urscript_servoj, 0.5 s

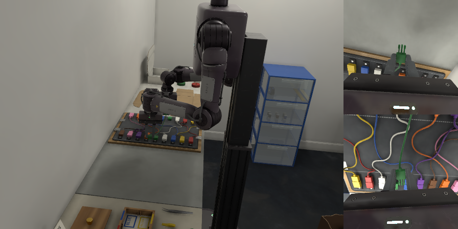R joints -32 -4 21 116 -52 -81 116, 258 -267 106, 0 -1 -100, 100 10 0, 21. L joints -4 3 -32 95 -53 -90 2, 316 9 105, 1 0 -100, 99 11 1, 21. Torso joints 935. Base. Camera 173 1379 852, 3 -91 -42, -100 -6 6
servoj([-0.5499, -0.0785, 0.3584, 2.0226, -0.9019, -1.4178, 2.0210]) # right
rq_move(207) # right
servoj([-0.0648, 0.0551, -0.5637, 1.6549, -0.9333, -1.5638, 0.0379]) # left
rq_move(207) # left
set_torso([0.935])
set_base([0.000, 0.000, 0.0000])

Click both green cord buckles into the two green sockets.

servoj([-0.5646, -0.0630, 0.3313, 2.0362, -0.8877, -1.4176, 2.0398]) # right
rq_move(254) # right
servoj([-0.0777, 0.0618, -0.5490, 1.6701, -0.9417, -1.5591, 0.0320]) # left
rq_move(255) # left
set_base([0.002, -0.062, -0.1557])
